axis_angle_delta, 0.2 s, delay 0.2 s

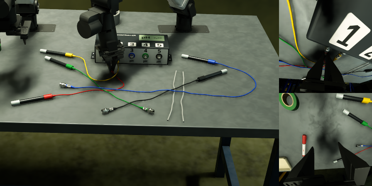R 399 -297 965, -3 -2 -100, -2 100 -1, 75. L 400 11 868, 17 17 -97, -25 96 13, 7. Camera 1724 -7 1629, -84 7 -54, 6 100 4

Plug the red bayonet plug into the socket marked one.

right position: 0.0 0.0 0.0
left position: -0.4 -1.4 1.6; rotation: -0.36 0.01 -0.93 13.0; gripper: 0.3
